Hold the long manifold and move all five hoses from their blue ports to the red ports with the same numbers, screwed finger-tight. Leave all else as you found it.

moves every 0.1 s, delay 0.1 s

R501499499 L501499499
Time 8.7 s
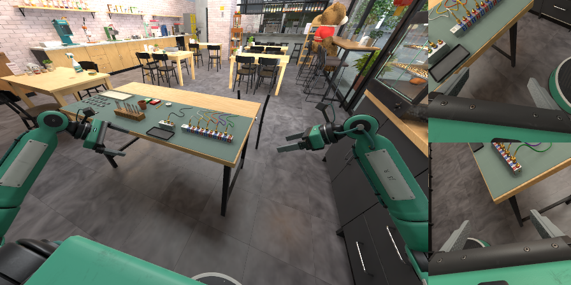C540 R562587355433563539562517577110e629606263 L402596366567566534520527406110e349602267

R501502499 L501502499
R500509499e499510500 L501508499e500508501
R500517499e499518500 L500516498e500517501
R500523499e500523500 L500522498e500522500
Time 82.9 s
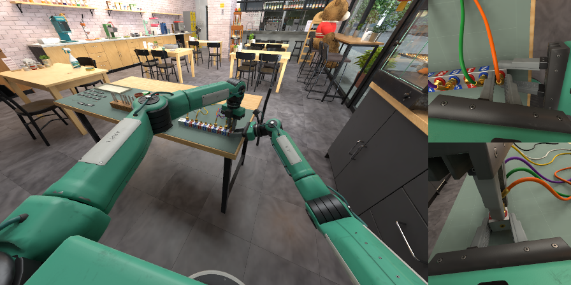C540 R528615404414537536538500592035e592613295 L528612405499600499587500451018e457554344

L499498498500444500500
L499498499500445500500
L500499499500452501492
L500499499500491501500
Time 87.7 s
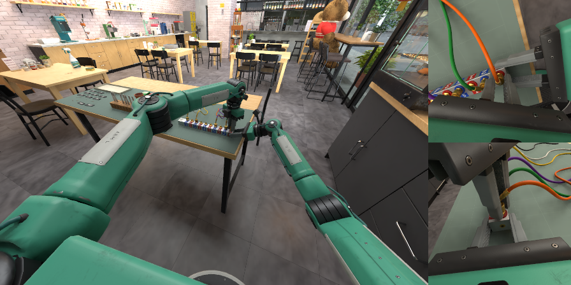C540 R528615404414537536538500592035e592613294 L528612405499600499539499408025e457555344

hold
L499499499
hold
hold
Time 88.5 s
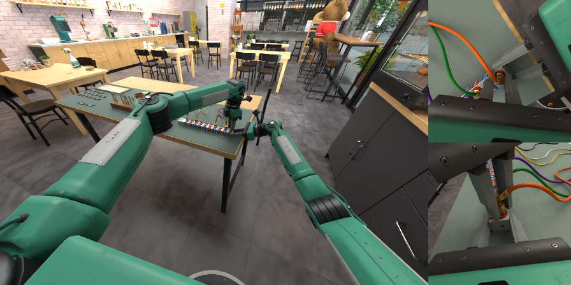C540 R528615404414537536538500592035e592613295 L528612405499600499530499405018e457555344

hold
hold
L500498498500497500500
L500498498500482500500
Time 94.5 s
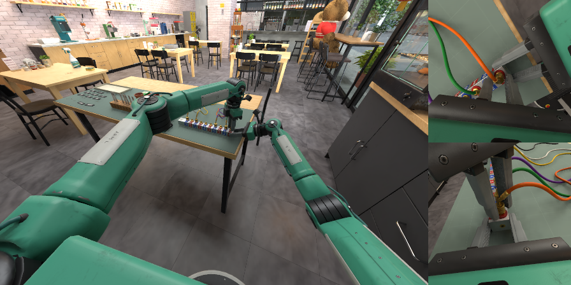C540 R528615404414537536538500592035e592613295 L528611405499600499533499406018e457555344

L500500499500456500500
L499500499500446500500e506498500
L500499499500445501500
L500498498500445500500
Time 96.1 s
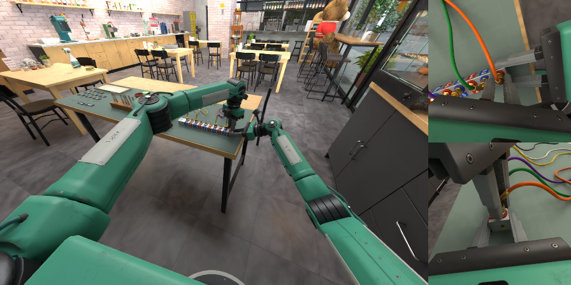C540 R528615404414537536538500592035e592613295 L528611405499600499541499409021e457555344

L500498499500511499500
L499499499
L499500499500500500500
hold
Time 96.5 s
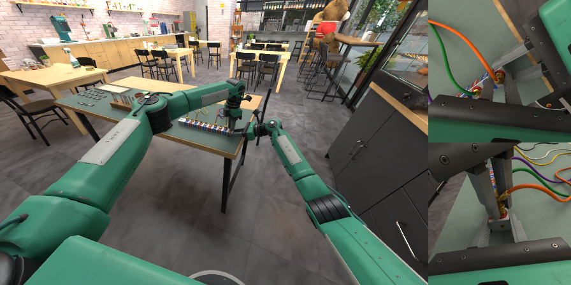C540 R528615404414537536538500592035e592613295 L528611405499600499531499405018e457555344

hold
L500498498
hold
hold
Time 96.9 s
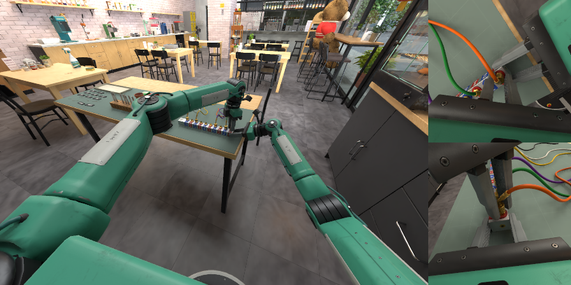C540 R528615404414537536538500592035e592613295 L528611405499600499531499405018e457555344

hold
hold
L499499499500496500500
L499499499500477500500
L500499499500456500500
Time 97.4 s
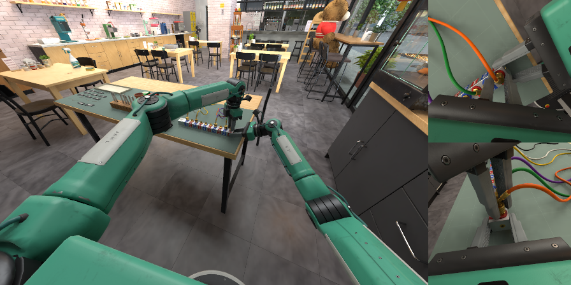C540 R528615404414537536538500592035e592613295 L528611405499600499545499411018e457555344

L500499498500447500500
L500499498500445501500
L500498499501444501500
L500498498501444500500
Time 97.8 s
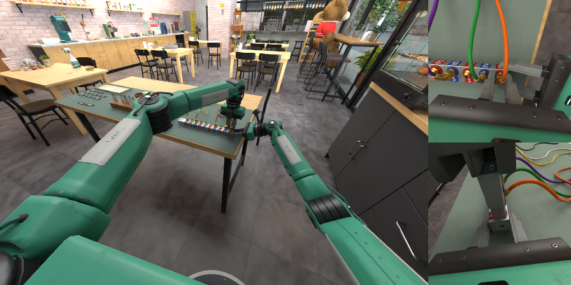C540 R528615404414537536538500592035e592613295 L528611405499600498596501472018e457555344

L500499498501445500500
L500499499500452500492
L500499499500490500500
L499498498500532500500
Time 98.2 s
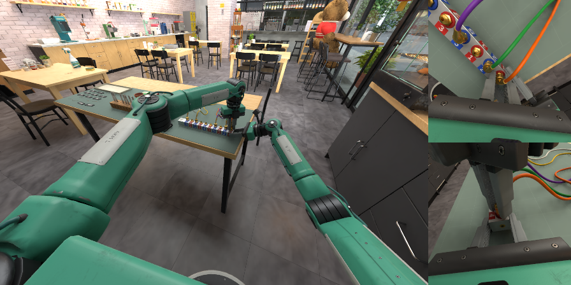C540 R528615404414537536538500592035e592613295 L528611405499600499597501526015e457554344

L499498498500552500493
L499498499500555500500
L499498499500557500500
L499498498500556500500
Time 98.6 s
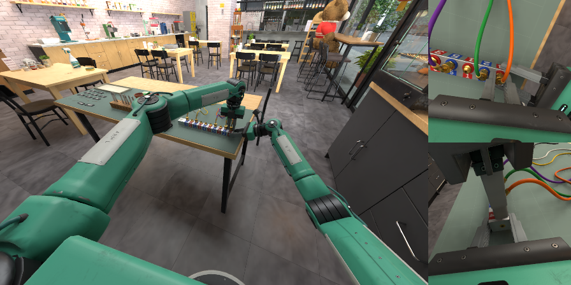C540 R527615404414537536538500592035e592613295 L528611405499600499585500448015e457555344

L499498498499556500500
L499498498499552500510
L500498499500533500503
L500499499500510500500
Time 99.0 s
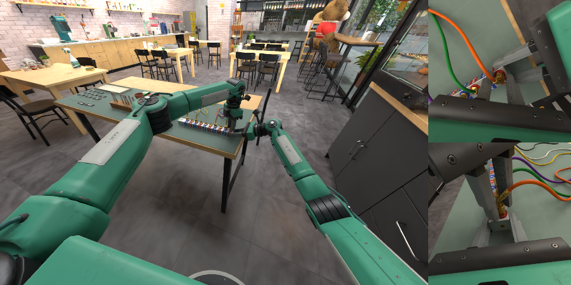C540 R527615404414537536538500592035e592613295 L528611405499600499532499405023e457555344

L500499498500494500500
L500499498500485500500
L500499499500482500500e504498498
L500499499500481500500
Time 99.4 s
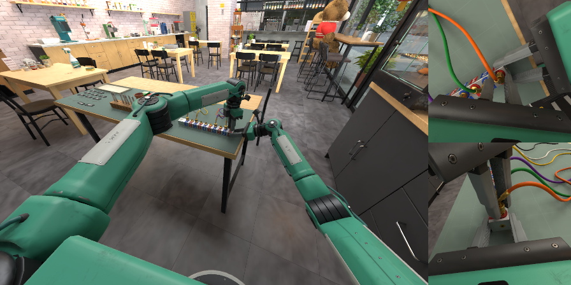C540 R528615404414537536538500592035e592613295 L528611405499600498547499412018e457555344

L500498498500481500500
L500499498500479500500
L500499499501467500500
L500499499501453501500
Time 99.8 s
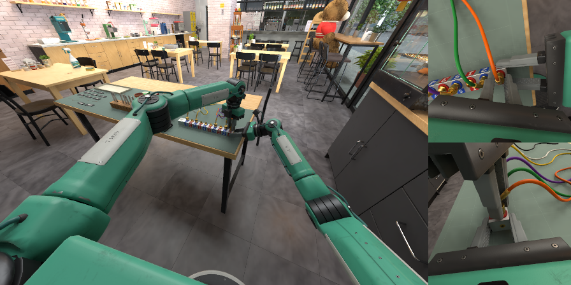C540 R528615404414537536538500592035e592613295 L528611405499600498577499436018e457554344

L499498498500446501500
L500499498500444500500
L500499499501445500500
L500499499501452500492
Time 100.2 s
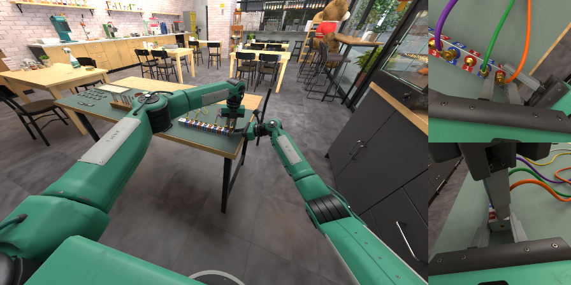C540 R528615404414537536538500592035e592613295 L528612405499600498599501513018e457554344

L500498498500491500500
L499498498500532500493
L499498498500552500500
L499498498500556500500
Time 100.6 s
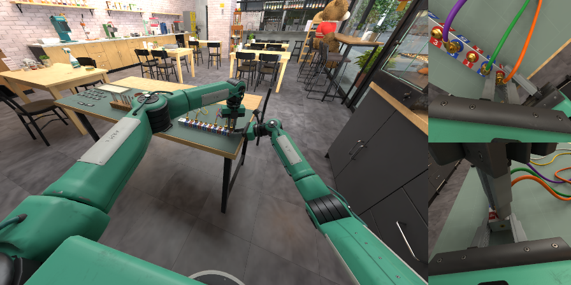C540 R527615404414537536538500592035e592613294 L528612405499600499599501488015e457554344

L500498498499556500500
L499498498499556500500
L499498498500556500500
L499498498500552500510
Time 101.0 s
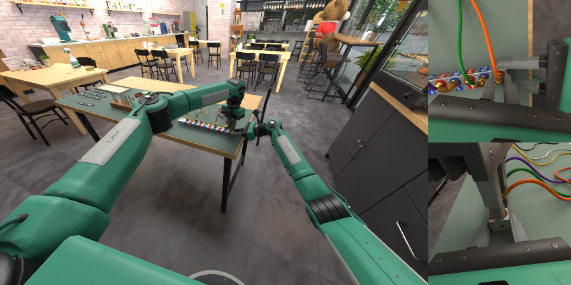C540 R527615404414537536538500592035e592613294 L528612405499600499557500418015e457555344

L499498499499533500503
L500499499500481500500
hold
hold
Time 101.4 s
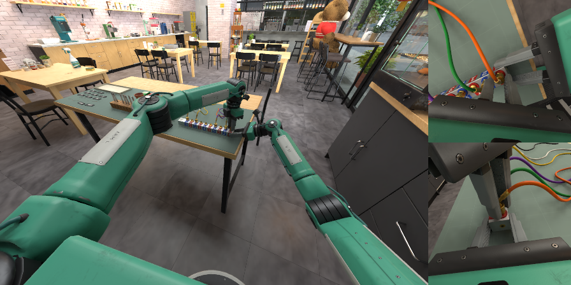C540 R528615404414537536538500592035e592613295 L528612405499600499555500417018e457555344

R500499498
hold
L500499498501490500500
L500499498501473500500
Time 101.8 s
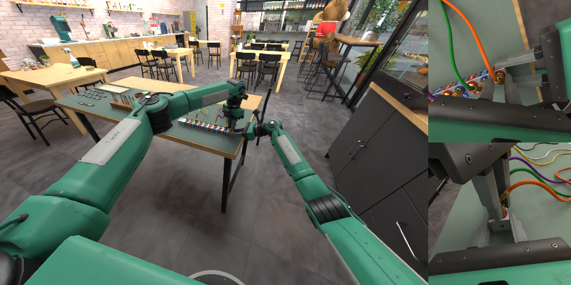C540 R528615404414537536538500592035e592613295 L528612405499600499560500420018e457555344

L499498499500461500500
L499498499500457500500
L500499498501456500500
L500499498501456500500
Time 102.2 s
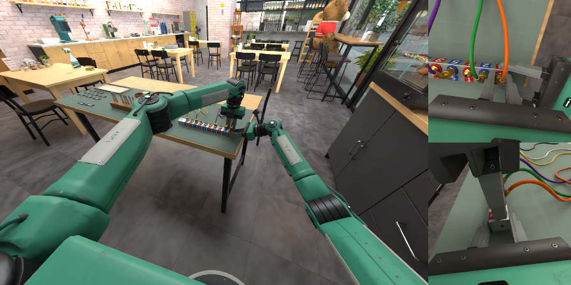C540 R528615404414537536538500592035e592613295 L528612405499600499595501470018e457555344

L500499499500466500492
L500499499500483500500
L500499498500505500492
L500499498500526500500
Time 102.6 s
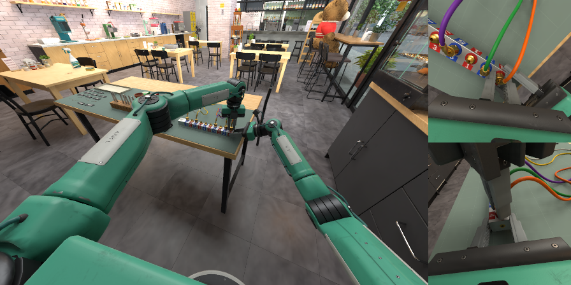C540 R527615404414537536538500592035e592613295 L528612405499600499600501496015e457555344

L499499498500538500500
L500499499500542500493
L500499499500542500500
L500499499500542500500
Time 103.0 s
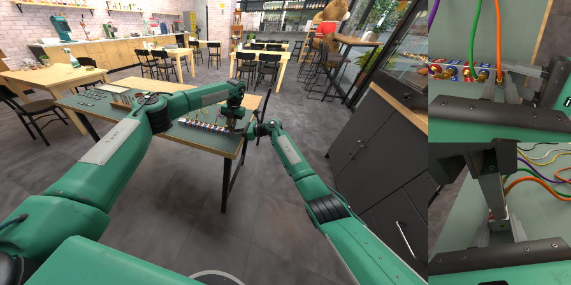C540 R528615404414537536538500592035e592613295 L528612405499600499581500441015e457555344

L500499498500543500500
L500499499500542500500
L501499499500532500500
L501499499500516500500
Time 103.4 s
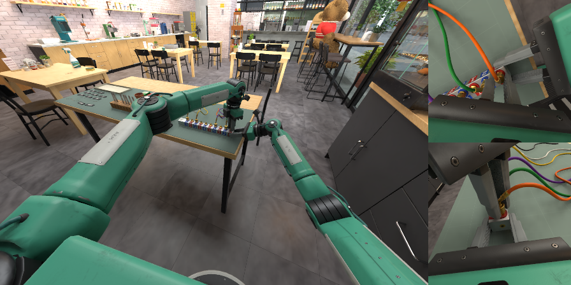C540 R528615404414537536538500592035e592613295 L528612405499600499535499406015e457555345

hold
hold
hold
L500499499500500500500
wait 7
L500499499500500500510
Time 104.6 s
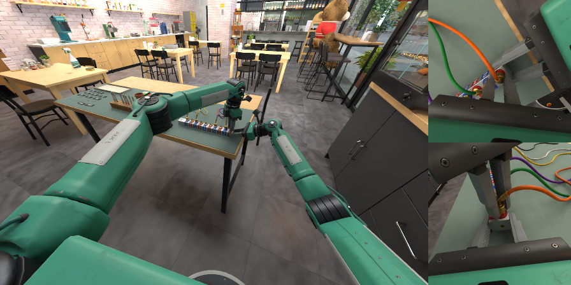C540 R528615404414537536538500592035e592613295 L527612405498600499531499405015e457555345

L500499499500500500503
hold
hold
hold
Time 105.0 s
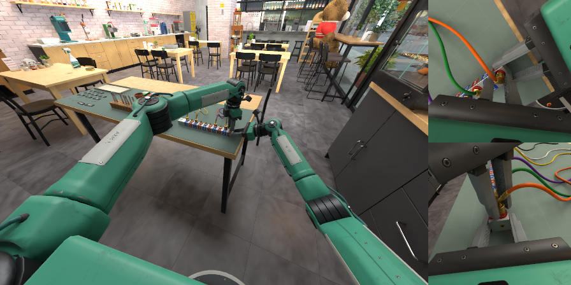C540 R527615404414537536538500592035e592613295 L527612405498600498531499405018e457555344

hold
L500499498501495500500
L501499498501474500500
L501498499501454499500
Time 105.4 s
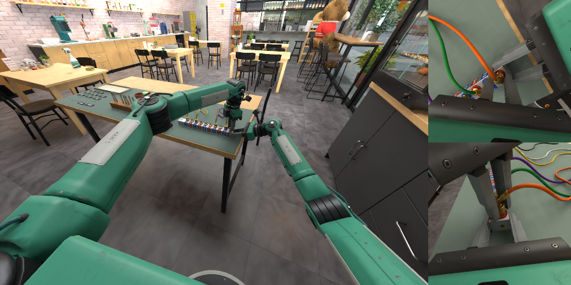C540 R527615404414537536538500592035e592613295 L528612405498600499547500412018e457555344

L500498499501446499500
L499497498500450500500
L497492491500470500500
L494487487500490500500
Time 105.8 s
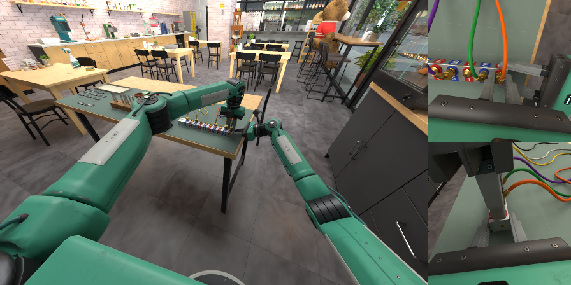C540 R528615404414537536538500592035e592613295 L528610403499600499591500459018e455554345

L487486491
L483489497
L483495502
L487500505
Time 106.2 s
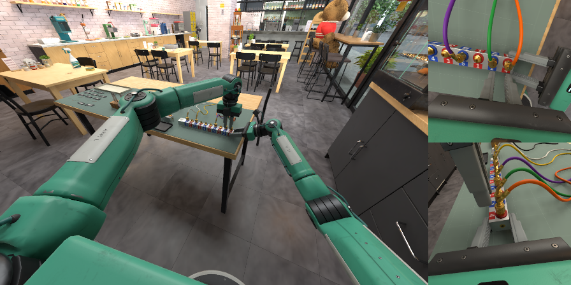C540 R528615404414537536539500592035e592613295 L521606402499600499592500460018e448552345

L493501503
hold
L500499499500500499500
hold
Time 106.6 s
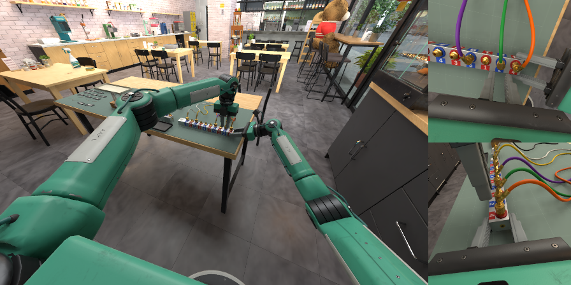C540 R528615404414537536539500592035e592613295 L519607403500600499592500460018e447553345

hold
L501505501500500500503
L501510503
L502510506
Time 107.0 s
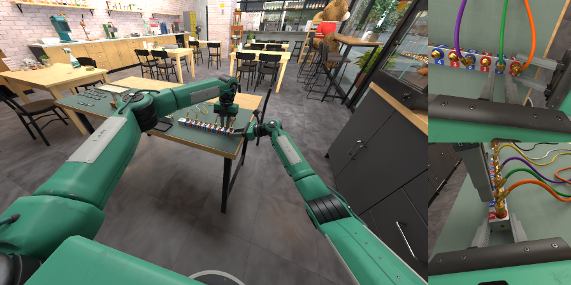C540 R528615404414537536539500592035e592613295 L520609404500600498592499460021e448554345

L503506507500499500500
L504503506
L503501504
L501500502
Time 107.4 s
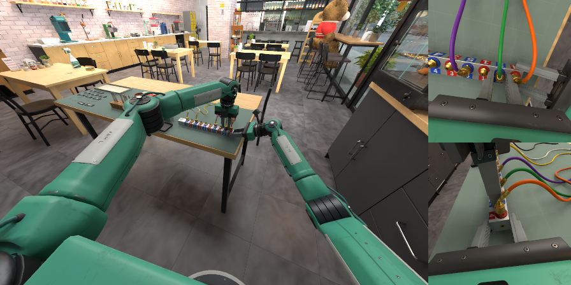C540 R528615404414537536539500592035e592613295 L521611407500600498592499461021e452555345

hold
hold
L500498499500500500491
hold
